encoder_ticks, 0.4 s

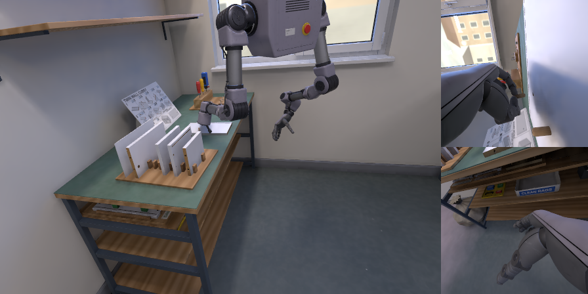R joints -21 5 90 45 -82 -26, 147 -159 737, -69 36 -63, 69 60 -41, 96, tips 15 -12 123, 26 105 124, 5 106 125, -16 106 122, -40 102 103. L joints -12 7 96 75 -23 -134, 492 229 852, 85 22 -48, -36 91 -23, 0, tips 16 -38 107, 22 -54 109, 5 -45 63, -12 -43 56, -28 -40 51. Torso joints 577. Base. Camera -859 802 1417, 79 -40 -47, -50 -86 -11
1812,2102,3077,2564,1113,1747,96,15,-12,123,26,105,124,5,106,125,-16,106,122,-40,102,103,1910,2125,3135,2905,1789,526,0,16,-38,107,22,-54,109,5,-45,63,-12,-43,56,-28,-40,51,577,0,0,2048

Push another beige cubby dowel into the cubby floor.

1812,2102,3077,2564,1113,1747,96,15,-12,123,26,105,124,5,106,125,-16,106,122,-40,102,103,1920,2127,3108,2936,1789,497,0,17,-45,105,21,-47,104,5,-45,63,-12,-43,56,-28,-40,51,577,0,0,2048
